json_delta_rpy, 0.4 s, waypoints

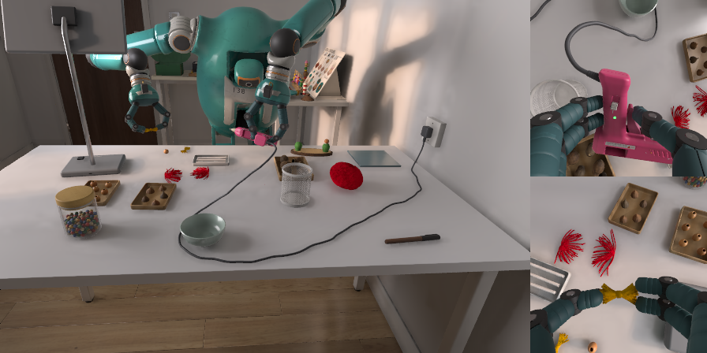R 355 -355 124, 48 15 -86, 28 -96 -1, 32, tips 0 -25 129, 12 25 130, -12 25 130. L 601 -47 176, 13 -23 -96, -49 -86 14, 29, tips 0 23 144, 12 -23 146, -12 -23 146. Base. Camera 1394 -224 452, -88 21 -43, 21 98 3

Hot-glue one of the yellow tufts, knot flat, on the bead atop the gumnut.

{"right": {"position": {"x": 81.5, "y": 134.5, "z": 31.2}, "rotation": {"roll": 4.6, "pitch": -14.6, "yaw": 15.7}, "grip": 0.14, "thumb": {"thumb_x": 0.0, "thumb_y": 4.5, "thumb_z": -1.7}, "index": {"index_x": 0.0, "index_y": -2.6, "index_z": -0.9}, "middle": {"middle_x": 0.0, "middle_y": -3.5, "middle_z": -1.0}}, "left": {"position": {"x": -0.1, "y": 0.0, "z": 0.4}, "rotation": {"roll": -0.1, "pitch": 0.1, "yaw": 0.0}, "grip": 0.12, "thumb": {"thumb_x": 0.0, "thumb_y": -19.1, "thumb_z": -7.6}, "index": {"index_x": 0.0, "index_y": 14.9, "index_z": -4.8}, "middle": {"middle_x": 0.0, "middle_y": 16.2, "middle_z": -5.8}}, "base": {"forward": 0.2, "left": 0.0, "turn_left": 0.0}}
